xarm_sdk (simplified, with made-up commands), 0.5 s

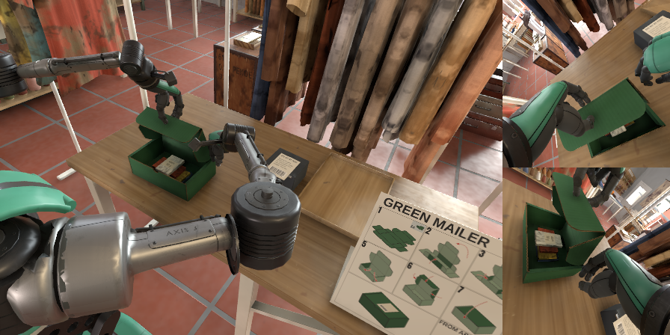R 576 -88 129, 8 10 -99, 59 80 13, 5, tips 15 37 125, 24 56 125, 6 56 125, -10 40 66, -21 39 60. L 559 77 220, -11 0 -99, -99 -5 11, 28, tips 16 -31 122, 23 -74 125, 6 -74 123, -10 -40 63, -21 -39 57. Base. Camera 24 -500 714, 66 35 -66, 52 -85 7
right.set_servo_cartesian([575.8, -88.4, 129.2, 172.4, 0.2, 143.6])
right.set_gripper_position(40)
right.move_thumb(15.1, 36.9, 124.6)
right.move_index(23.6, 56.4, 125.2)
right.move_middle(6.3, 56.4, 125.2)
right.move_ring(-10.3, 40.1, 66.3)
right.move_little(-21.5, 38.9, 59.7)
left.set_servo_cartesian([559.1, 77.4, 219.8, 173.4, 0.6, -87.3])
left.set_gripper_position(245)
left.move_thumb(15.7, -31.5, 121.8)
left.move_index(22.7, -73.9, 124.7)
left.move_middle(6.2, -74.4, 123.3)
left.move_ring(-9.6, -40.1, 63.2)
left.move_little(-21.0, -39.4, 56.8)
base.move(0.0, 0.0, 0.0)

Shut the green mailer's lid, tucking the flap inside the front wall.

right.set_servo_cartesian([632.4, -80.1, 125.6, 184.3, -0.1, 148.0])
right.move_thumb(15.1, 36.6, 124.3)
right.move_middle(6.3, 56.3, 124.8)
right.move_ring(-10.4, 40.2, 66.4)
right.move_little(-20.7, 39.0, 59.0)
left.set_servo_cartesian([527.1, 76.1, 200.4, 177.8, 0.2, -87.5])
left.set_gripper_position(545)
left.move_thumb(14.3, -0.9, 124.0)
left.move_index(24.3, -78.4, 125.5)
left.move_middle(6.2, -79.4, 126.2)
left.move_ring(-9.5, -39.9, 66.2)
left.move_little(-21.1, -39.3, 59.9)
